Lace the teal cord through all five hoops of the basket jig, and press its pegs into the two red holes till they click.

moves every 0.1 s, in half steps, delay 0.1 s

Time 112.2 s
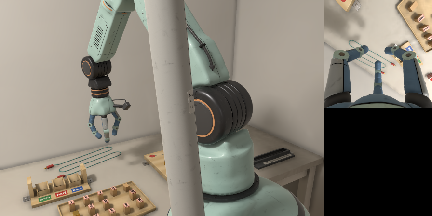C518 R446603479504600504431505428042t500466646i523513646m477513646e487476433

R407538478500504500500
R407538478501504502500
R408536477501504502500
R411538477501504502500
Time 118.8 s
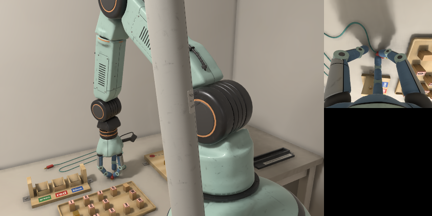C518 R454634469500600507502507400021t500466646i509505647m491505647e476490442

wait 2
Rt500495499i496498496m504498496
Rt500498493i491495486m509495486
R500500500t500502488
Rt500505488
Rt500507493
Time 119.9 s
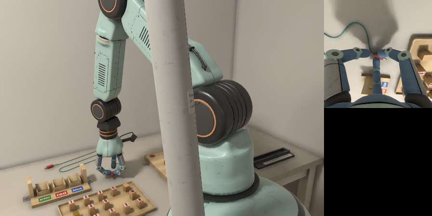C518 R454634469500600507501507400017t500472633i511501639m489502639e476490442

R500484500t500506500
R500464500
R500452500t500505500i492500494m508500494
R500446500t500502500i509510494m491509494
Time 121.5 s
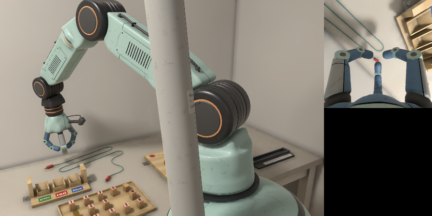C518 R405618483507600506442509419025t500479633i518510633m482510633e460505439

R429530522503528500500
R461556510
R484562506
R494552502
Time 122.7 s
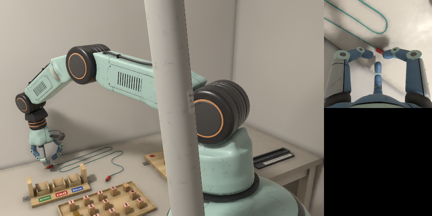C518 R390633488508599507427511432025t500479633i518510633m482510633e451531442

R510506505
R508506506
R508504506
R508506503
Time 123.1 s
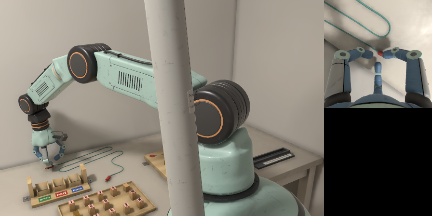C518 R392634489508599507427511432025t500479633i518510633m482510633e451531443

R508506503
R507506505
R507506505500502500500
R505508503
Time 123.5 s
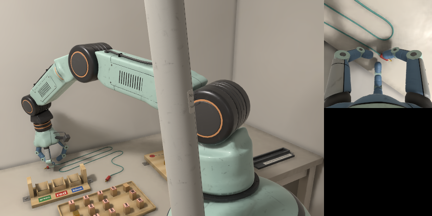C518 R393635490508599507427511433025t500479633i518510633m482510633e452531444

R504510502
R501512502
R500512500
R500510500
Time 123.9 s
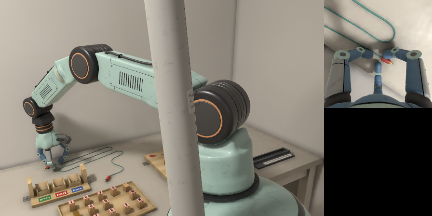C518 R394638491508599507426511433025t500479633i518510633m482510633e452532444

R500508500
R500506500
R500500500
hold
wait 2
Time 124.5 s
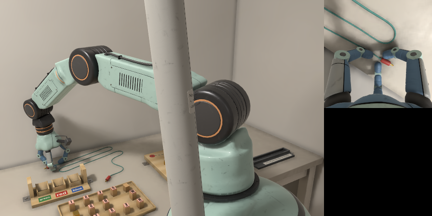C518 R394639491508599507426511433025t500479633i518510632m483510633e452533445

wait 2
Rt500501500i499500500m501500500
R502498499t500505500i496498500m504498500
R503498497
R503498497t500505500i496498500m504497500
Rt500504500i496498500m504497500
Rt500504500i496498500m504497500
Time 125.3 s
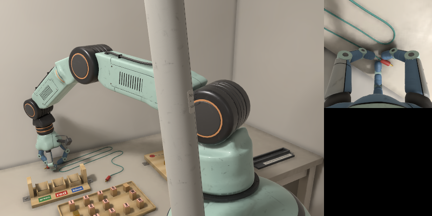C518 R395638490508599507426511433016t500484633i514508633m486508633e452532444

Rt500504500i496498500m504498500
Rt500505500i496497500m505498500
Rt500505500i496497500m505498500
Rt500505500i496497500m505498500
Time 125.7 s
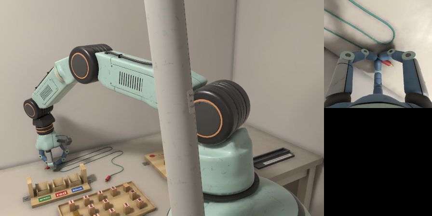C518 R395638490508599507426511433006t500489633i510506633m490505633e452531444

Rt500505500i495498500m505497500
Rt500505500i495498500m505497500
Rt500506499i494497499m506496499
Rt500506499i493497498m507496498
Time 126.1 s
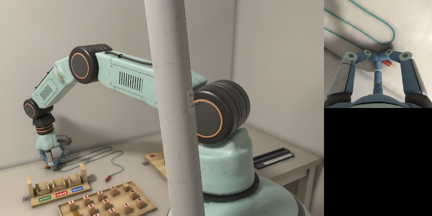C518 R395638490508599507426511433000t500494634i507504634m493504635e452531444

Rt500503498i496498497m504498497
Rt500506496i493496494m508496494
Rt500508494i490494492m511494491
Rt500509494i488494491m512493491
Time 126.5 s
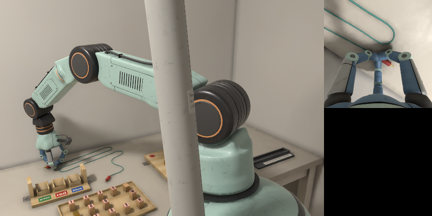C518 R395638490508599507426511433000t500495635i507504635m494504636e452531444

hold
Rm512493491
R500484500
R500460500
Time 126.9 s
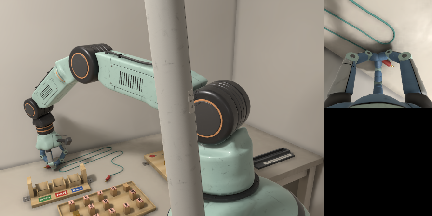C518 R395638490508599507426511433000t500495634i507504635m494504635e452531444

R503436500
R507424502i488493491
R512424505500508500500
R518436505498520501500
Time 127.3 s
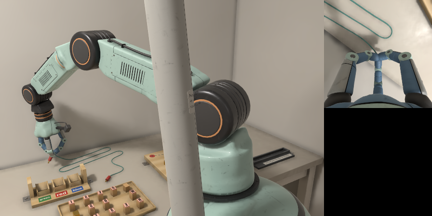C518 R395624491508599507426511434000t500495635i507504635m494504635e454522443

R525432510500530503500
R532422515500536503500
R537414515498538501500
R539414514498538501500
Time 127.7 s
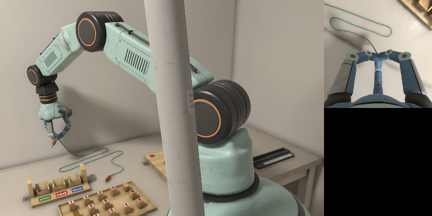C518 R401608493507600505412509453000t500495635i507504635m494504636e460510443

R540416513498538501500
R543416510498538501500
R546420507498536501500
R549422505498536501500
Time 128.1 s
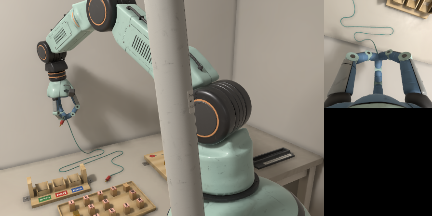C518 R410589496507600503402507479000t500495635i507504635m494504636e468497442

R552424502499538498500
R552428499499538498500
R554430498499538498500
R557432495499536498500
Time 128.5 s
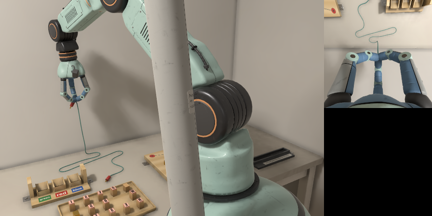C518 R422573496507600500401507508000t500495635i507504635m494504636e477486439

R556438491499536498500
R552444486497536500500
R552446484497538500500
R554450480499538498500
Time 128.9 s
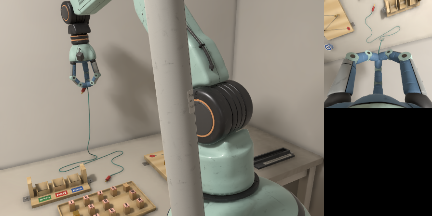C518 R434559494506600497407507535000t500495635i507504635m494504636e487477434

R559450470499538498500
R564448460499538498500
R569450451499538498500
R569454442497538497500
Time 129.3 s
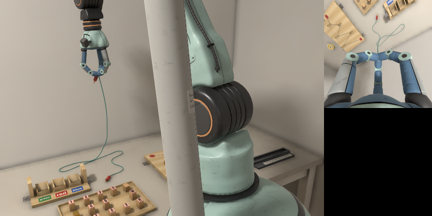C518 R447548486506600495421508561000t500495635i507504635m494504636e497468426

R562462440497536497500
R558468439499534496500
R544476451497528497500
R532484467499520498500
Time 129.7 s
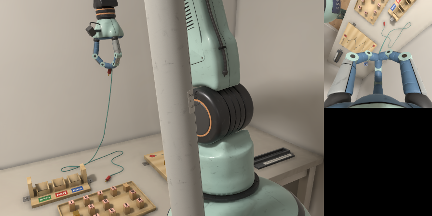C518 R460540473506600493440509579000t500495635i507504635m494504636e509460412

R518492481499512498500
hold
hold
hold
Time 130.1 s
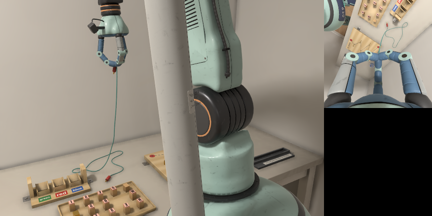C518 R464538469506599492446510584000t500495635i507504635m494504636e513458407

hold
hold
hold
hold
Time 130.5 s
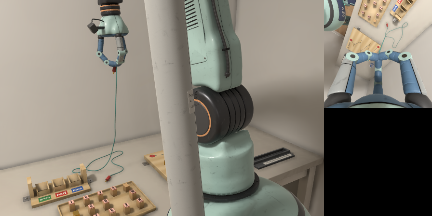C518 R464538470506599492446510583000t500495635i507504635m494504636e513459408

hold
hold
hold
hold
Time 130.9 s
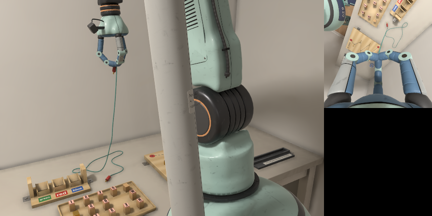C518 R464538470506599492446510583000t500495635i507504635m494504636e513459408

B499500500
B492500496
B479501490
B465502483
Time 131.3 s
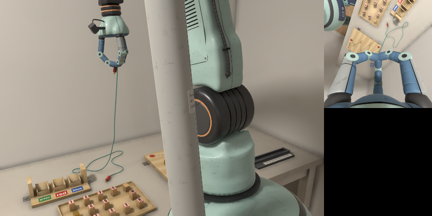C518 R465539469506599491447511584000t500495635i507504635m494504636e514459407

B453502477
B445503474
B442503472
B442503472
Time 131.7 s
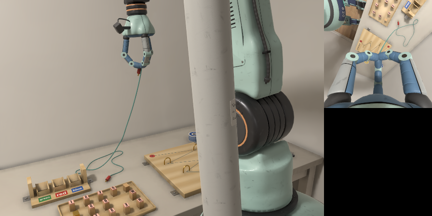C518 R487538459505599491453510587000t500495635i507504635m494504636e529459395

B449503475
B458503480
B470502485
B486501492
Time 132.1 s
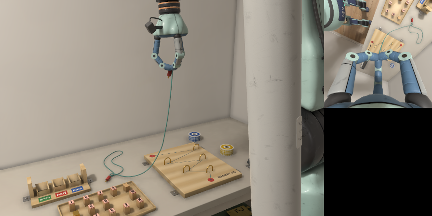C518 R508538447504600491459510591000t500495635i507504635m494504636e546459380

hold
hold
hold
hold
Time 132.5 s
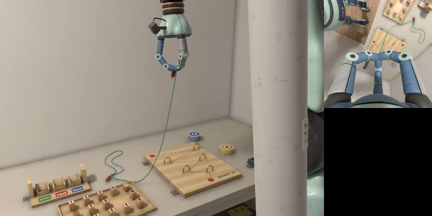C518 R509538447504599491460510591000t500495635i507504635m494504636e549458377

hold
hold
hold
hold
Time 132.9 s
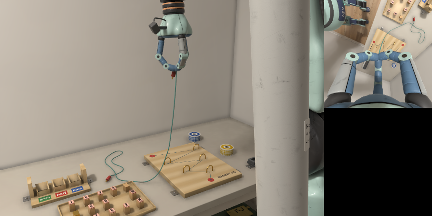C518 R510538446504599491460510591000t500495635i507504635m494504636e549459377

hold
hold
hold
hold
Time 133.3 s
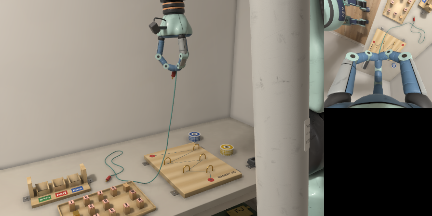C518 R510538446504599491460510591000t500495635i507504635m494504636e549459377

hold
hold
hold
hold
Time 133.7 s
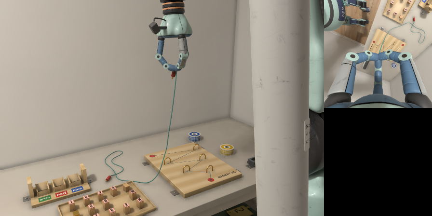C518 R510538446504599491460510591000t500495635i507504635m494504636e549459377

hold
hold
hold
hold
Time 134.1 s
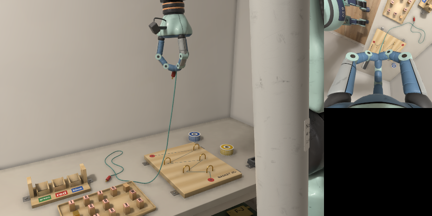C518 R510538446504599491460510591000t500495635i507504635m494504636e549459377

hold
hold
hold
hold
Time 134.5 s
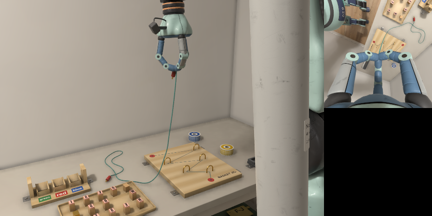C518 R510538446504599491460510591000t500495635i507504635m494504636e549459377

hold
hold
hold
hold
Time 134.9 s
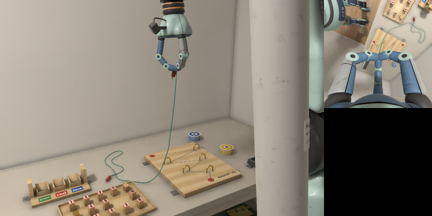C518 R510538446504599491460510591000t500495635i507504635m494504636e549459377

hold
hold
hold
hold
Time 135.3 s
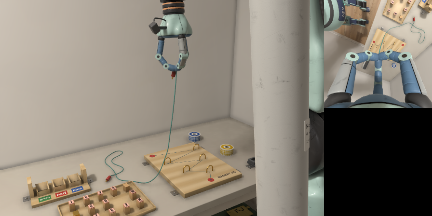C518 R510538446504599491460510591000t500495635i507504635m494504636e549459377

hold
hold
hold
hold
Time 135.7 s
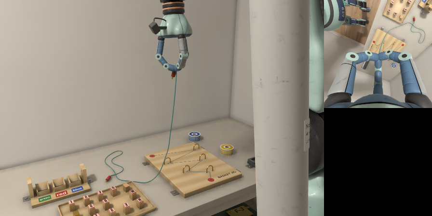C518 R510538446504599491460510591000t500495635i507504635m494504636e549459377

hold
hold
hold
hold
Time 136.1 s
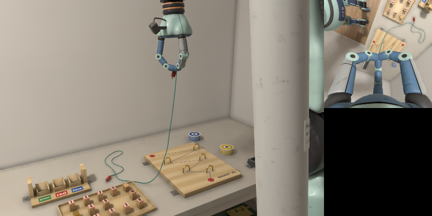C518 R510538446504599491460510591000t500495635i507504635m494504636e549459377

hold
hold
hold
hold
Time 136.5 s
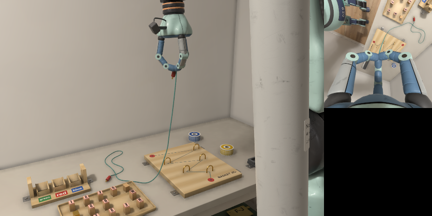C518 R510538446504599491460510591000t500495635i507504635m494504636e549459377

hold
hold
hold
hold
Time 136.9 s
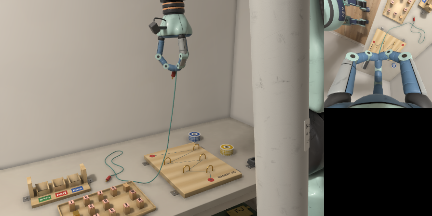C518 R510538446504599491460510591000t500495635i507504635m494504636e549459377

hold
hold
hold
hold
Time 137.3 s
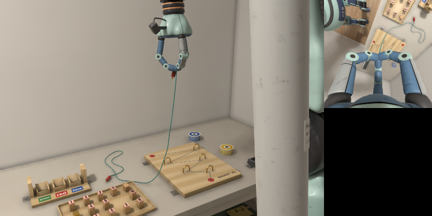C518 R510538446504599491460510591000t500495635i507504635m494504636e549459377

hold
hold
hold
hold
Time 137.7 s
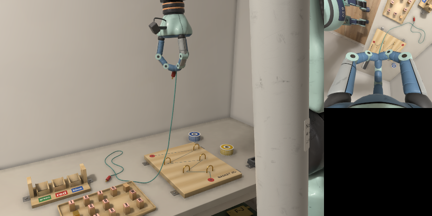C518 R510538446504599491460510591000t500495635i507504635m494504636e549459377

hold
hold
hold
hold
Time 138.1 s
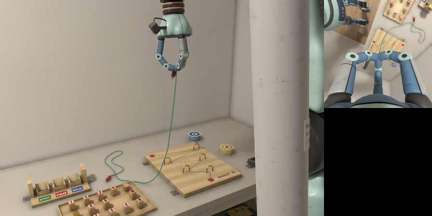C518 R510538446504599491460510591000t500495635i507504635m494504636e549459377

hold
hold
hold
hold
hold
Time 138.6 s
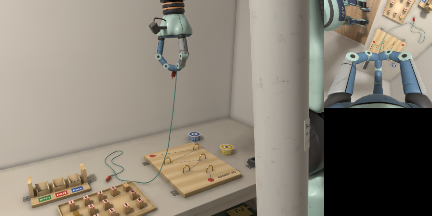C518 R510538446504599491460510591000t500495635i507504635m494504636e549459377

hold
R506522498
R511548498500498500500
R517570495
